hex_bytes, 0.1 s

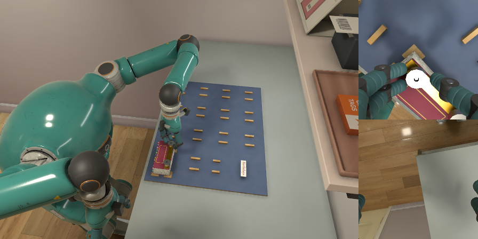R -163 682 321, 0 100 0, 27 0 96, 126, tips 0 -75 146, 12 74 147, -12 74 147. L -31 865 751, 0 100 0, 60 0 -80, 27, tips 0 23 146, 12 -22 147, -12 -22 147. Base. Camera 1754, 0 70 71, 100 0 0

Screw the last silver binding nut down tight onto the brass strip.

8008008008008008000008008008008008008008008008008037FB8037FA7F4553C92800800800800800800800800800800800800
